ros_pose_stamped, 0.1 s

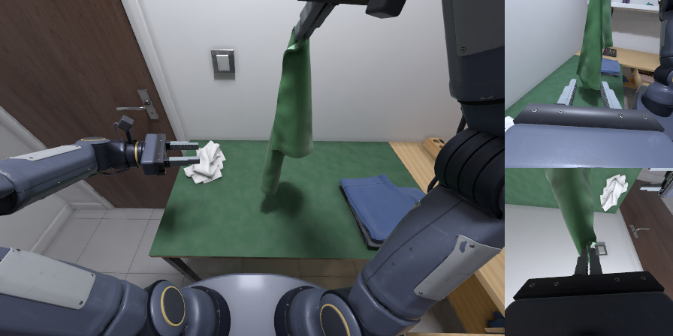R 438 -88 1380, 60 23 -76, -27 96 8, 4. L 416 159 1107, 24 -95 -20, -97 -24 0, 46. Base. Head 0 49. Camera 50 1 1462, 66 0 -75, 0 -100 0
right_pose: {position: {x: 0.4385, y: -0.0884, z: 1.3796}, orientation: {x: -0.115, y: 0.932, z: 0.083, w: 0.333}}
right_gripper: {position: 0.0036}
left_pose: {position: {x: 0.4156, y: 0.1588, z: 1.1066}, orientation: {x: 0.611, y: -0.477, z: 0.497, w: 0.389}}
left_gripper: {position: 0.0462}
base: {forward: 0.0000, left: 0.0000, turn_left: 0.000}
head: {pan: 0.000, tilt: 0.851}

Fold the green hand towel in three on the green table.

right_pose: {position: {x: 0.4385, y: -0.0883, z: 1.3797}, orientation: {x: -0.117, y: 0.932, z: 0.082, w: 0.334}}
right_gripper: {position: 0.0016}
left_pose: {position: {x: 0.4157, y: 0.1590, z: 1.1066}, orientation: {x: 0.611, y: -0.477, z: 0.497, w: 0.389}}
base: {forward: 0.0000, left: 0.0001, turn_left: 0.000}
